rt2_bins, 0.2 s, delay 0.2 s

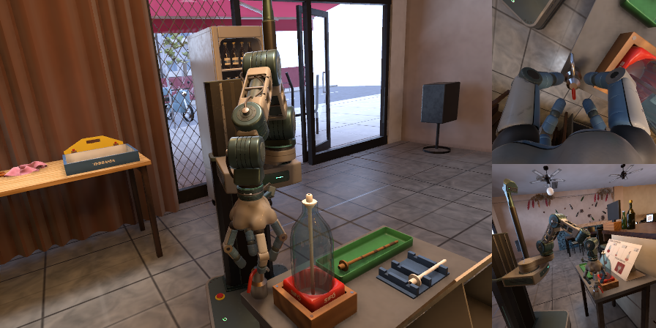R 576 -99 103, -1 0 -100, 100 2 -1, 55, tips 0 -37 157, 37 0 157, 0 37 157, -36 0 157. Camera 1227 -229 523, -95 18 -27, 21 97 -9

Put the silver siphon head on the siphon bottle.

0 127 128 115 128 128 128 181 128 131 128 124 128 128 128 124 128 131 128 128
